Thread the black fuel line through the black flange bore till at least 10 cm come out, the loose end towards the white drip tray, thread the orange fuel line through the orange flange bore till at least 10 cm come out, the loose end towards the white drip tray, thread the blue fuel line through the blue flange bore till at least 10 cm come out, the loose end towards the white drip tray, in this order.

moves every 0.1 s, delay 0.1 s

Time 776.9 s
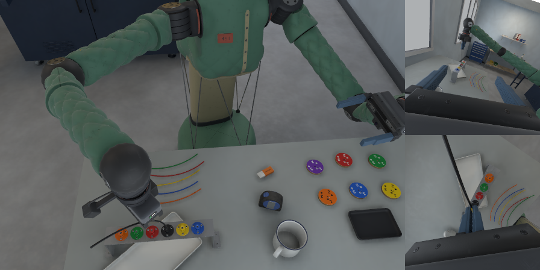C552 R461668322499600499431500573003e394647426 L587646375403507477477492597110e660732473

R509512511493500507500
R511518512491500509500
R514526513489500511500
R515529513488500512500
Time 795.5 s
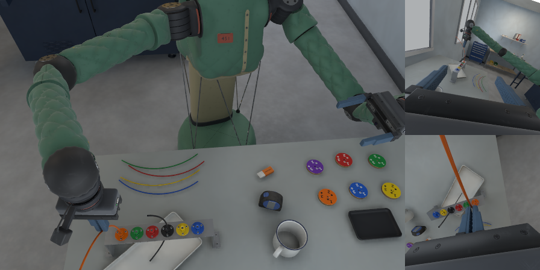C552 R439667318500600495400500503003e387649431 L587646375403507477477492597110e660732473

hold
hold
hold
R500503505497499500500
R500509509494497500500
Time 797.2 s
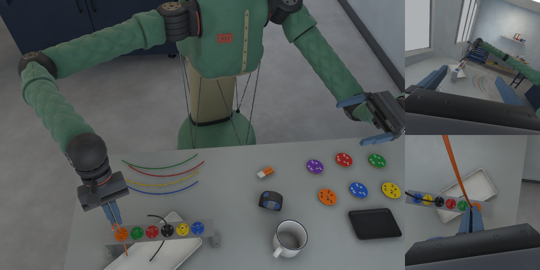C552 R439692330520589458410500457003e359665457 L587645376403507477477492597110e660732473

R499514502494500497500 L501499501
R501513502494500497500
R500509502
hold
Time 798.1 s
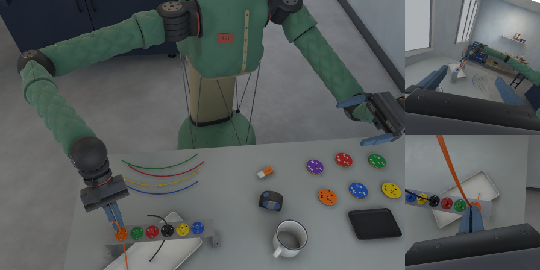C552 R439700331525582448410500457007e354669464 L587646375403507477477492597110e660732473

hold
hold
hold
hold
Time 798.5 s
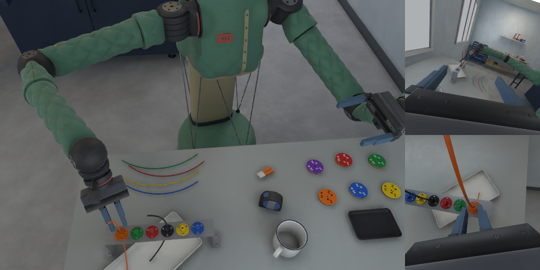C552 R439700331525582449410500457022e354669464 L587646375403507477477492597110e660732473

R501497500
hold
hold
R501498502
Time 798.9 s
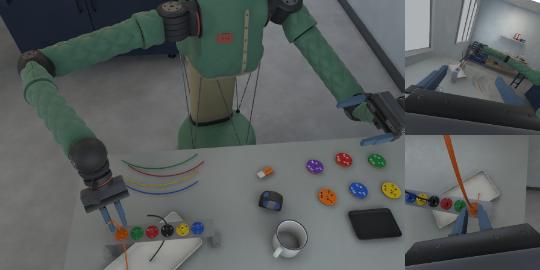C552 R439700331525582449410500457022e354669464 L587646375403507477477492597110e660732473

hold
R500497504
R494495517501501499500
R489493530502503498500
R491495528505508496500
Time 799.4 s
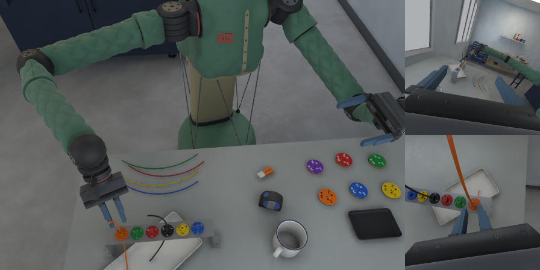C552 R437699335525583449409502458022e353669466 L587646375403507477477492597110e660732473

R499500519509512494500 L500498502
R506504512511514493500
R507505510511514493500 L501500500
R505503511511514493500
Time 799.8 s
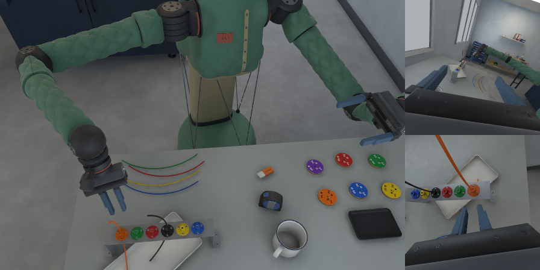C552 R437700343524586456404514475022e350669470 L587646375403507477477492597110e660732473

R504502513511514493500
R504503513510513493500
R505504512511514492500
R505504511511514493500e505497493 L501499501
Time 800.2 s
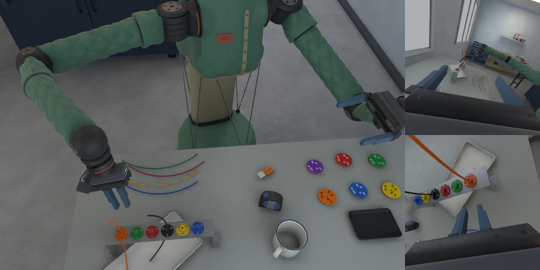C552 R439702348526590464404527499022e351670469 L587646376403507477477492597110e660732473

R506503511511514493500
R506502512510514492500
R505503512510514492500
R505503512511514493500
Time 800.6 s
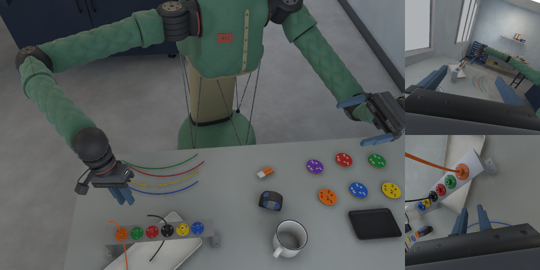C552 R441704351529591472409535521022e351669469 L587646375403507477477492597110e660732473

R506503512511514493500
R506503511510513493500
R506502511510513493500
R506502512511514493500
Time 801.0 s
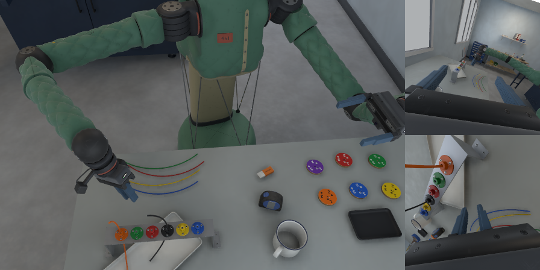C552 R443707356535592480421540547022e350669470 L587646375403507477477492597110e660732473

R506503512511514492500
R506504511510513492500
R506505511510514493500
R506504511511514493500
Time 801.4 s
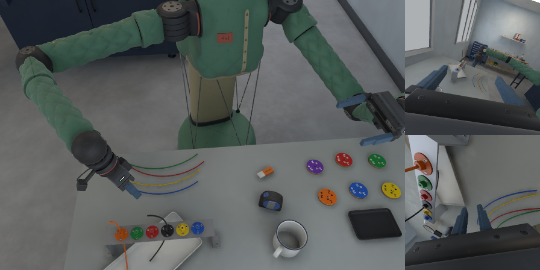C552 R446709361542590487438539568022e349670471 L587646375403507477477492597110e660732473

R506505511511514493500
R506506511510514492500
R506506511510514492500
R506506511511514492500
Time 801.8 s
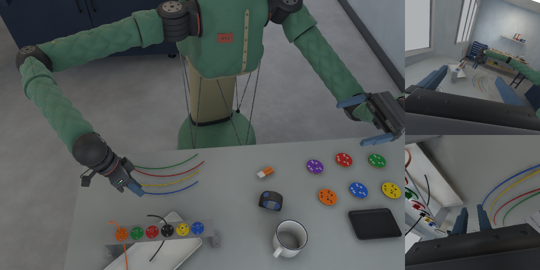C552 R448712365549586491459533585022e348671473 L587646375403507477477492597110e660732473

R507507510510513493500
R507508511510514493500
R506507511511514493500
R505507510511514492500
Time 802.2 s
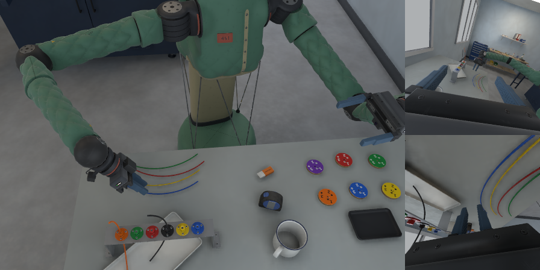C552 R451716369557582493480522596022e347672476 L587646375403507477477492597110e660732473

R506508510510514492500
R506508510509513493500
R505506509509511494500
R504504507507509495500
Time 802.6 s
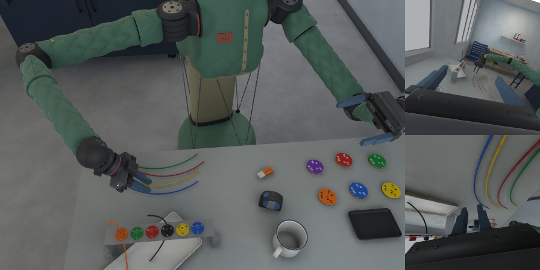C552 R453720373564576492502509600022e345673480 L587646375403507477477492597110e660732473

R503503505505507496500
R503502504504505497500
R502500503502503498500
hold
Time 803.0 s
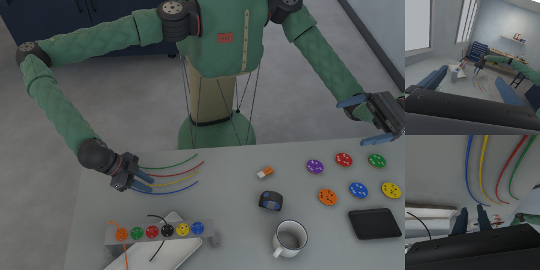C552 R454722374568573492512501599022e344674482 L587646375403507477477492597110e660732473

hold
hold
R501512502501500501500
R501524502
R501524501
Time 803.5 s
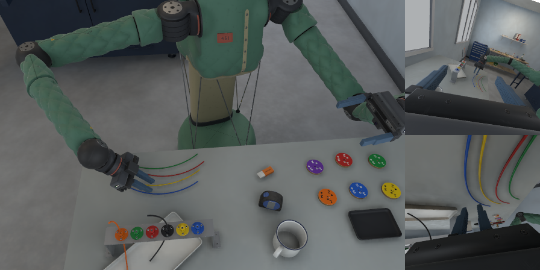C552 R454724374568573492512500599022e344674483 L587646375403507477477492597110e660732473

R501515501
R501510502
R501507501
R500504501
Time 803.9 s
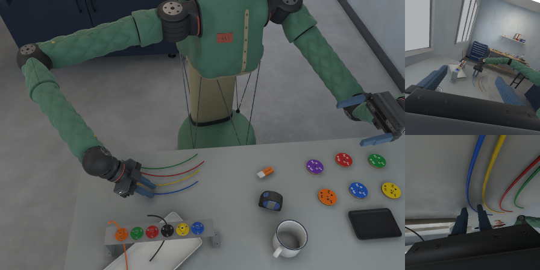C552 R454732374567573492512499599022e344675482 L587646375403507477477492597110e660732473

R500502501500501500500
hold
hold
R500502501500500501484
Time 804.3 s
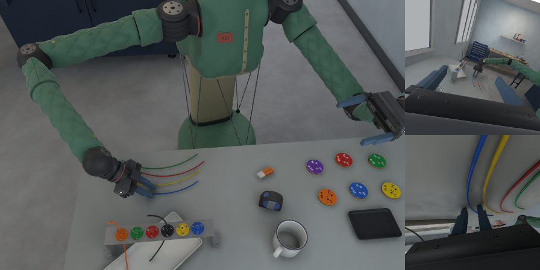C552 R454733374568573491513500599022e344675482 L587646375403507477477492597110e660732473

hold
hold
hold
hold
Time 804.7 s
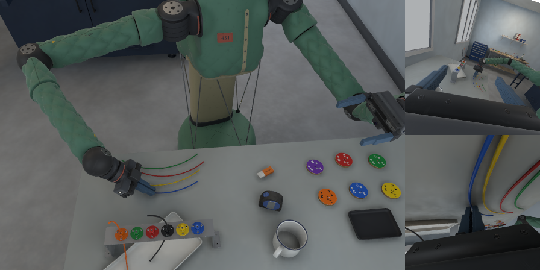C552 R454733375568573491513500599004e344675482 L587646375403507477477492597110e660732473

hold
R501489501500499500500e503497492
R501476502500497500500
R502467503500493501500
R502469505500490501500
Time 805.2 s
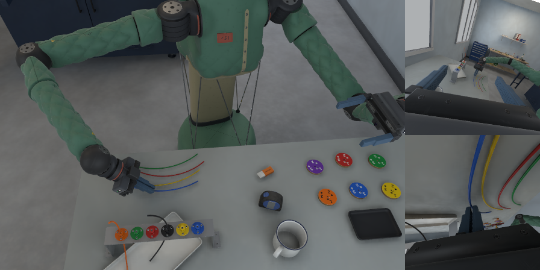C552 R454727375568573494509500600003e344674482 L587646375403507477477492597110e660732473

R503474505500487500500
R504481506500486500500
R505486506500486500500
R505491505500487500500
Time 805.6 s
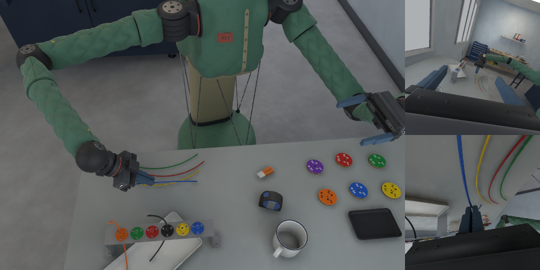C552 R455718376568573507491500600003e346673478 L587646375403507477477492597110e660732473

R505495505500490500500
R504497504500494500500
R502496502
R501494500500499501500
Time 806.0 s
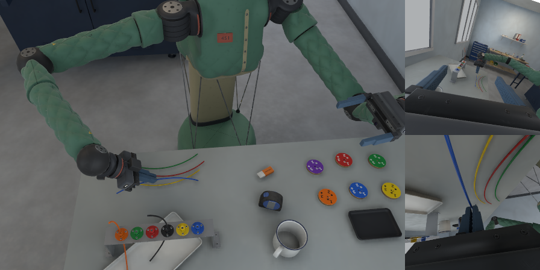C552 R457716378566573515478500598003e348674474 L587646375403507477477492597110e660732473

R502489498499500502500
R504482497498499504500
R507472495498499506500e510493481
R509464492497498508500e515490477
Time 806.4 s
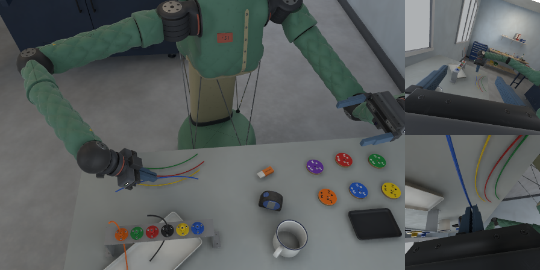C552 R458711376563576515477500597003e349673472 L587646375403507477477492597110e660732474

R511457489497498510500e519488471
R513452487496498511500e522486468
R516450485496497512500
R517452483496497512500
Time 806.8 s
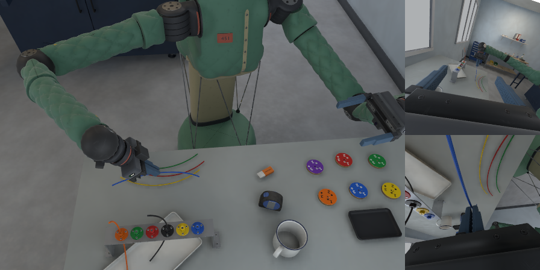C552 R462693370551585513474501597003e355667463 L587646375403507477477492597110e660732473

R518457481496497512500
R518460479495497513500
R520466476495497513500e540476461
R521471473495497513500e542476463
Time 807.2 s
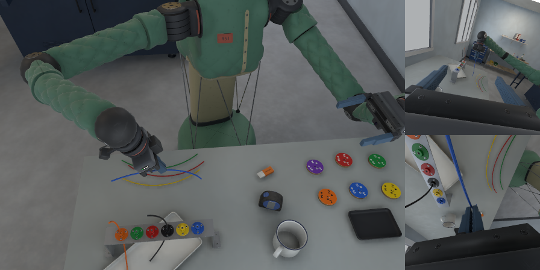C552 R469675361534594509469501595003e367659448 L587646375403507477477492597110e660732473

R522477471496497512500e544480464
R523482468496498512500e548480464
R523487467495498512500
R523488468495497512500
